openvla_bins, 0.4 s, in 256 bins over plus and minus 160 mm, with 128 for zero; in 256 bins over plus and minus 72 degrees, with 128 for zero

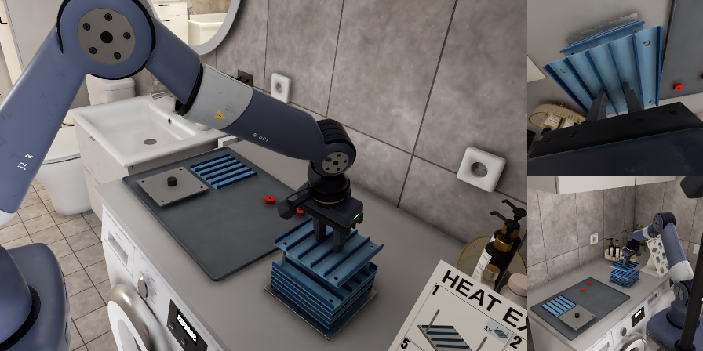R 126 124 739, 12 75 66, -71 -40 58, 32. Base. Camera 618, 5 -86 -51

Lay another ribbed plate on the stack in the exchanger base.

128 136 132 128 128 128 1 128 128 128
